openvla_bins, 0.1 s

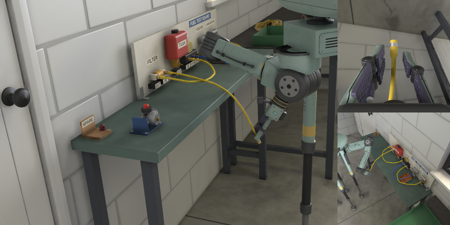R 368 89 1775, -47 82 32, -20 26 -94, 32. Base. Camera 1361, -9 -93 -35

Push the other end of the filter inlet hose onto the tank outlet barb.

127 130 129 128 128 128 68 128 128 128
